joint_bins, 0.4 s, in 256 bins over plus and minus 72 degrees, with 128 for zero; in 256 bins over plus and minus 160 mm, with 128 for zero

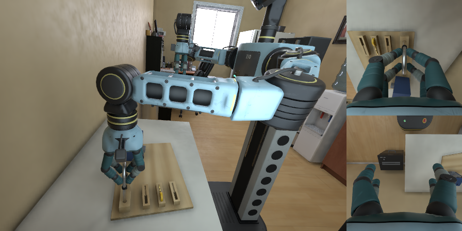R joints 88 39 -62 114 100 -115 -13, 390 -129 287, 0 0 -100, 0 100 0, 112, tips 19 -66 131, 19 66 131, -19 66 131, -19 -66 131. L joints 74 54 -72 67 -100 90 21, 554 410 103, 0 0 -100, 99 16 0, 4, tips 19 10 131, 19 -10 131, -19 -10 131, -19 10 132. Torso joints 680. Base. Camera 478 715 394, -9 -92 -39, -99 5 9

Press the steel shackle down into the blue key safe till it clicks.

128 128 128 128 128 128 128 255 128 128 128 128 128 128 128 128 128 128 128 128 133 129 129 129 129 134 128 0 128 127 127 128 129 127 128 128 128 128 127 127 128 128 128 128
